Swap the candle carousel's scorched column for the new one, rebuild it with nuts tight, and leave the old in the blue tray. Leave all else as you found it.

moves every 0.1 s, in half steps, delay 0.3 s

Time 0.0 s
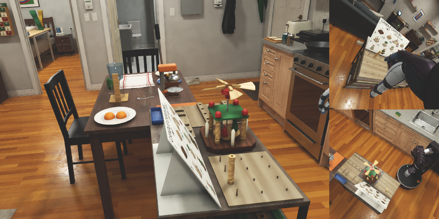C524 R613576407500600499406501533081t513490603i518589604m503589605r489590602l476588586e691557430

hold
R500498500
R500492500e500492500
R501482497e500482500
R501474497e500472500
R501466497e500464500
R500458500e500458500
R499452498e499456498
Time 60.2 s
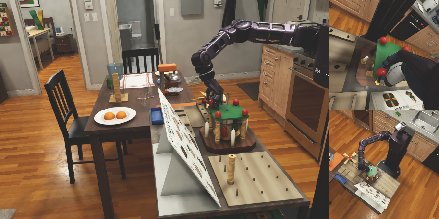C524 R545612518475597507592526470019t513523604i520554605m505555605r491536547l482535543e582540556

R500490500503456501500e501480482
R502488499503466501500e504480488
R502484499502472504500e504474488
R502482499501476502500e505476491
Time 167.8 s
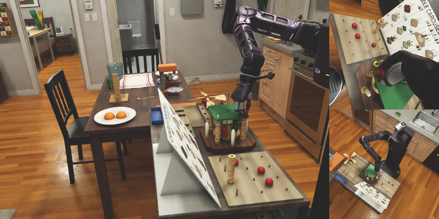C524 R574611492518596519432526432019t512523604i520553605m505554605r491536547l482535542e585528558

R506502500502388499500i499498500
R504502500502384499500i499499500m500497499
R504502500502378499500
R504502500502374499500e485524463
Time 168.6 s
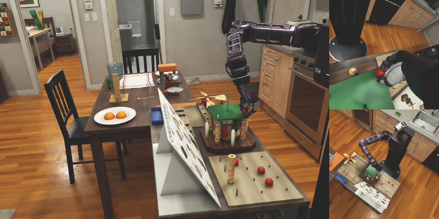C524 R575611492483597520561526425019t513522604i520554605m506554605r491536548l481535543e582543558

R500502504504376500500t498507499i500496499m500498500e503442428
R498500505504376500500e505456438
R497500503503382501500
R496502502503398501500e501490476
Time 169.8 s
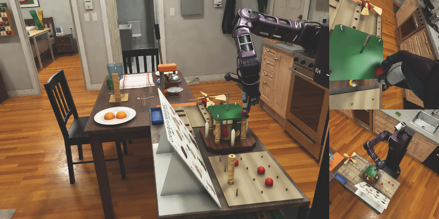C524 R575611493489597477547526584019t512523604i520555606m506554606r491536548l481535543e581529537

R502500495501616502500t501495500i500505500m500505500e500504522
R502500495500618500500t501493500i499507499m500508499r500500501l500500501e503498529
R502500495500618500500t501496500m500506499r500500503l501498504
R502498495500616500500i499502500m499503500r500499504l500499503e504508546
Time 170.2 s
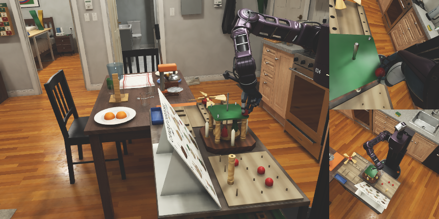C524 R575612492479596484578526557023t511522604i521557606m506556606r491536548l481535543e581530538

R500498496500618500500l501498503e505514554
R500500496498618501500i500499500r500498504l501499502
R500500496498618501500l501499502e513494547
R500498494498618501500r500499503e513492542
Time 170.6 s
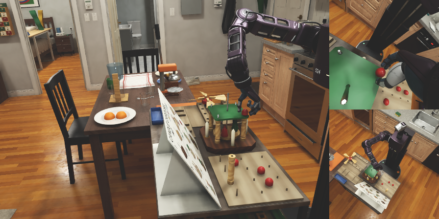C524 R575612492474596503596526491034t512516604i520563605m506563605r491536550l482534545e582530545

R498498496498618501500l500500501e513500542
R498498496498614501500l500500501e512484525
R499498498498606501500r500500501l500500501
R499498498499600498500e511460489
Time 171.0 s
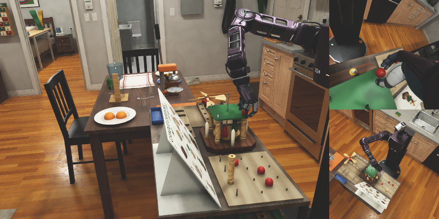C524 R574612492486596522550526417034t512516604i520562605m505563606r491534554l482532548e584530554

R501500497499600498500e504502509
R499500498500606500500e495538526
R496498502499612503500
R494498502499618503500
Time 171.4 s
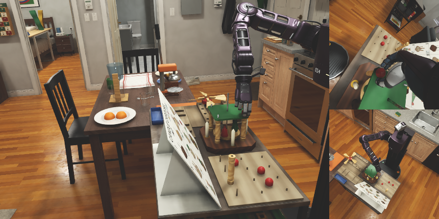C524 R574612492505597526480526406034t513516604i520562605m505563606r491534555l482532549e586524556

R497500499498618501500
R502500499498618501500e488500460
R503500501500620500500e488490444
R502500504500618500500e493474434
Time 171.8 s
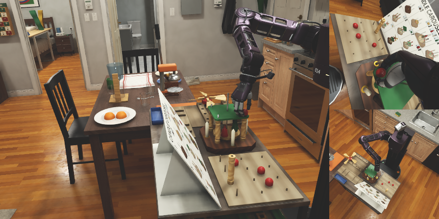C524 R574612493520596517426526438034t513516604i520562605m505563606r491534556l482532550e585530558

R503500503500618500500e500460425
R503500503502620499500e504454420
R505498502502620499500e504470431
R504498500500620500500
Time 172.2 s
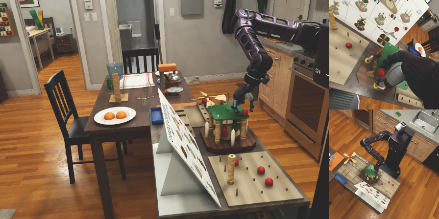C524 R574612493526596493406527522034t513516604i520562605m505563606r491534556l482532550e583529549

R509500501502610499500e516464433
R509502501502590499500e543422394
R503496497501566502500e555420391
R500494496501540502500e536456434
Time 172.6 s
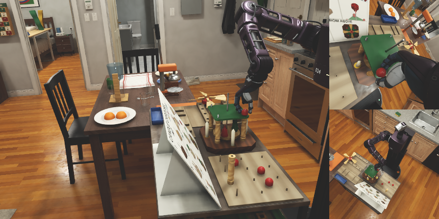C524 R574612493515596478445526579034t513516604i520562605m505563606r491534556l482532550e583523536

hold
R499500503500502500500
hold
hold
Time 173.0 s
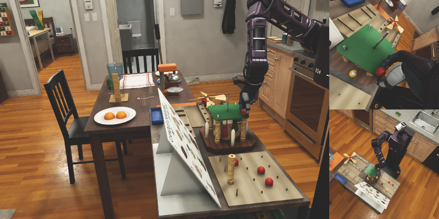C524 R575612492501597474498526597034t513516604i520562605m505563606r491534556l482532550e591511518

Rt500505500i500496500m500494499
hold
Ri500496500m500495500
Rt500504500i500496500m500496500
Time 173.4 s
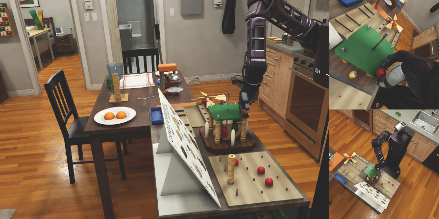C524 R574612493500597474501526597034t513516604i520562605m505563606r491534556l482532550e591511518

Rt500503500i500496500m500496500
Rt500504500i500496500m500497500
Rt500499500i500500501m501500500
Rt500504499i500499500m500498499r500500499
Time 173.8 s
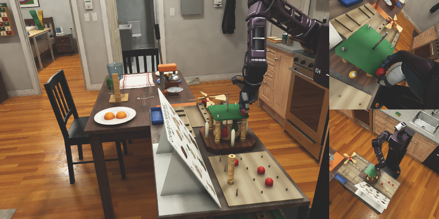C524 R574612493500597474501526597024t513521604i520558605m505557605r491534556l482532550e591511518

Rt501509498i499497499m500495498r500500498l500501498
Rt501512497i499494498m500494498r500500497l501500498
Rm500494498l501501498
Rt501511497i500494498m500493498r500500498l501501498
R502500499500488500500r500500498l501500498
R501500497500466500500r500500498l500500498e491508521
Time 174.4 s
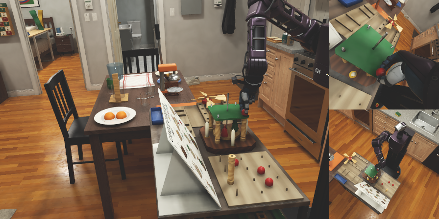C524 R574612493500597474501526597020t513523604i520556605m505556605r491534554l482533548e591511518

R499500498500434500500t500511497i499495499r500500498l500500498e477522550
R498500496499402498500e465542583
R498500494500382500500r500500498l500501498e463560599
R497500493500374500500e471560598
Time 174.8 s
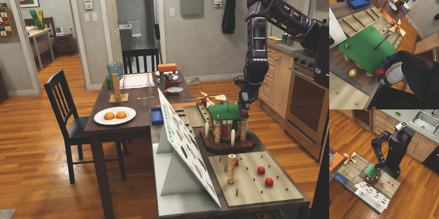C524 R575611493503597474491526596019t514524604i520555605m505556605r492534551l483533546e591511520

R497500493499374503500e487538581
R499502492498372501500r500501499l500501499e498522570
R501502491500372500500e503522570
R503502490500372500500e504526569
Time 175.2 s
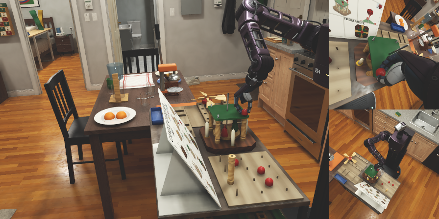C524 R574611493520596483428526564019t514524604i520555605m505556606r492534549l482534544e584521537

R503502492500372500500e507528566
R505502491500372500500r500501499
R506502493500378500500
R506502493500388500500
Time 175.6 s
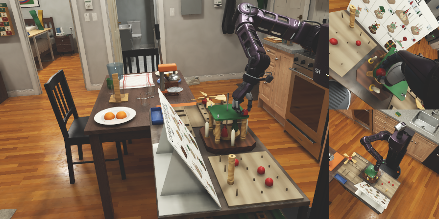C524 R574611493525597507407526474019t513524604i520555605m505555605r492534548l482535543e584525551

R504502494500396500500e500514515
R504502494502396499500e492558529
R505502496501396497500e489584532
R506502498501390497500
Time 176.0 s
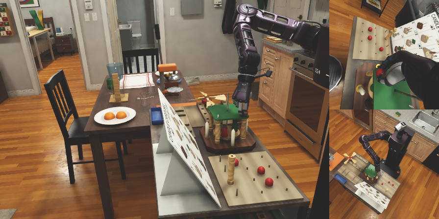C524 R574611492513597522448526418019t513524604i520554605m505555605r492535547l482535543e586526558

R506502500501384497500
R506502500501376497500
R504502500501372497500e483524459
R504502500501372497500t498511497i500497499r500501499e483504448
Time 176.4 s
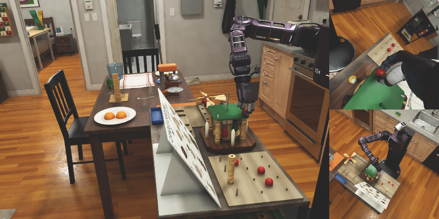C524 R574611492495596526517526405019t514523604i520554605m505554605r492535547l482535543e584538562

R504502500502374499500e486470434
R503502501502374499500e491446426
R501502502502372499500e497440424
R501502502504372498500e504440425
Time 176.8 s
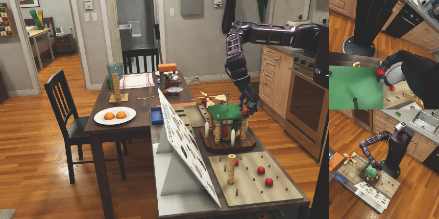C524 R575611492476596510589526462018t514523604i520554605m505554605r492536547l482535543e581543555

R499502503504374498500e506454435
R498502501504386498500
R497502499502406499500e502490478
R499502498502438499500t497510497
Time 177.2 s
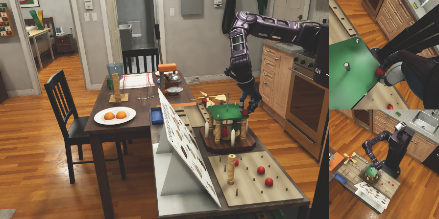C524 R575611493477596487585527545019t514524604i520555605m505555605r492536547l482535543e581532541

R501502497502470499500
hold
hold
R502502495500516500500t499507498i499497499m500495498
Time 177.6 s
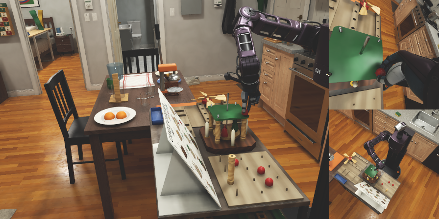C524 R575611493488597477547526584018t513524604i520555605m505555605r492536547l482535543e582528536

R502504495500538500500t500502500i500499500m500499500
R504504494500572500500t500498500i500501500m500501500e499506507
R506502493501600502500t501496500i500504500m500503500
R505502491501616502500t501495500i500506500m500506500e501502523
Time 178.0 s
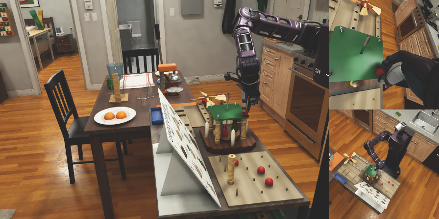C524 R575611493488597477549526584018t513524604i520555605m505555605r492536547l482535543e581528536

R503500492500620500500t501494500i499506500m500506499r500499501l500499501e503498529
R502498495498620501500t500496500r500498505l500498504e502506542
R502498495498620501500i500502500m500501500r500499504e503514555
R502500495497620499500r500499503l501498504
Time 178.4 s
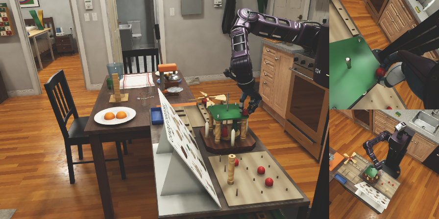C524 R575612492475596492591526531028t513520604i521560605m505560606r492536547l482535543e581530539

R500500496497620499500r500499505l501500504e510502550
R500498496500618500500r500499504e513494547
R500498494500616500500e512492540
R498498496498616501500r500500501l500500501e512492536
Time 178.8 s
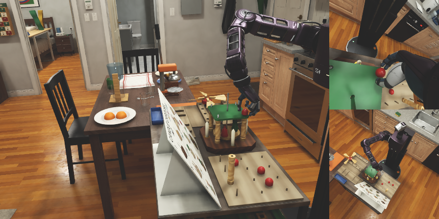C524 R574612492477597513584526452034t513517604i520563605m505562605r492534551l482532547e582531548

R498500496498612501500e513478521
R499500498498606501500
R499498498500598500500
R501498497499594498500e508474493
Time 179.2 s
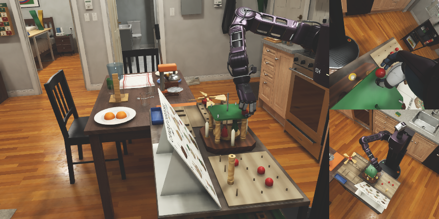C524 R574611492491596525532526409034t513516604i520563605m505562605r492534555l482533550e584529556

R501498497499598498500e497530525
R498500501498604501500e489564537
R495500504499612503500
R496498502499616503500
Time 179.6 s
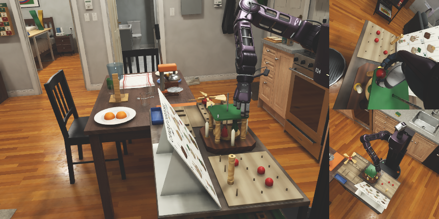C524 R574611492509596525466527410034t513516604i520563605m505562605r492533555l482533550e587521554

R499498498501618502500
R502500499500620500500e487500451
R503500501500618500500e491478441
R503500503500620500500e499456423
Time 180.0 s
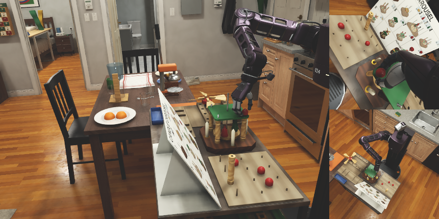C524 R574611493525597509409526468034t513516604i520563605m505562605r492533555l482533550e585530557

R503500503500618500500e503454423
R505498502501618502500e504466431
R505498502500618500500e502486447
R509500501502614499500e508480445
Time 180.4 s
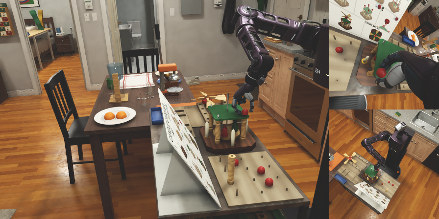C524 R574612493523596487415527545034t513516604i520563605m505562605r492533555l482533550e583527546

R506502500502596499500e534436404
R504500498502576499500e552418388
R501494497501548502500e545442419
R501496497500522500500
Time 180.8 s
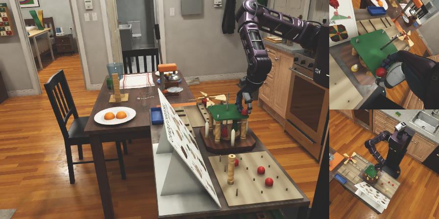C524 R575612493508597475474526593034t513516604i520563605m505562605r492533555l482533550e584522534

R501498502
hold
hold
Rt500504500i499496500m500495500
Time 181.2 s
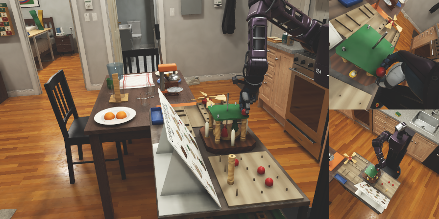C524 R575611492500597474502526597034t513516604i520563605m505562605r492533555l482533550e592511518

hold
Ri500496501m500495500
Rt500503501i500496501m500495500
Ri500495500m500497500
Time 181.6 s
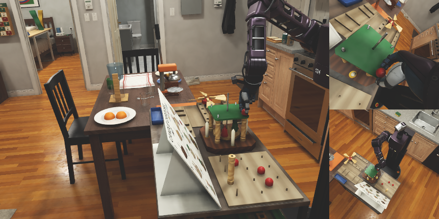C524 R575611493500597474502526597030t513518604i520561605m505560605r492533555l482533550e591511519

Rt500503500i500493499m500500499
Rt500505499i500497499
Rt500503499i500497499m500497499
Rt500507498i499495499m500494499r500501499l500500499
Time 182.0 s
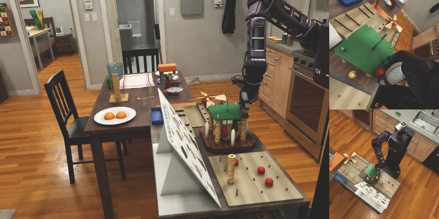C524 R575611493500597474501526597023t513521605i520556606m506557606r492533555l482533550e591511519

Rr500500497l500500498
Rt501508498i499494498
Rr500500498l501500498
R503500497501492502500t501509498r500500498l501501498
R501500497500472500500i499495499m499495498r500500498e493504514
R501500497500444500500r500500498l500500498e482514540
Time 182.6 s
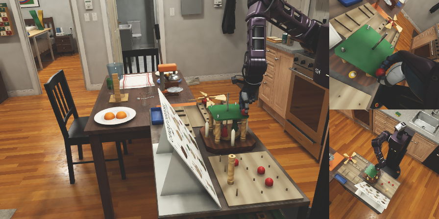C524 R574611493500597474501526597020t513523604i520555606m506556605r492534553l482533549e591511519

R498500496499410498500t500510498i499494499m500494498r500500498l500500498e469534573
R498500494500386500500t499511497i499492498r500500498e463556595
R498500494498376501500r499501498l500500498e468564602
R497500493498374501500m500493497l500501498e482546589
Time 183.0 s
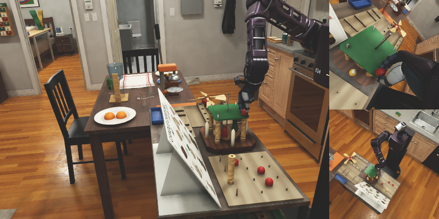C524 R575611493505597475483526595020t514523604i520555605m505555605r492534551l483534546e590512522

R499500492500372500500i499493498e497520568
R503500490501372502500e501520566
R503500492500372500500i499495499r500501499l500501499e504522569
R503500492500374500500e505532571
